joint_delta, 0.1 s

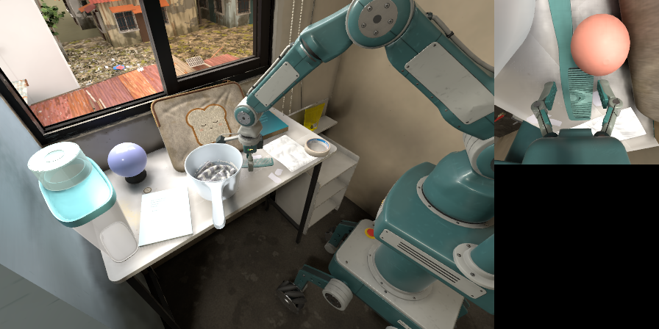R joints -22 50 92 0 38 -29, 537 206 756, 0 0 -100, 78 -63 1, 54. Base. Camera 114 618 1311, 53 -50 -69, -70 -72 -2

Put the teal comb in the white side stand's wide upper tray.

R499501500499500501460 B500500500
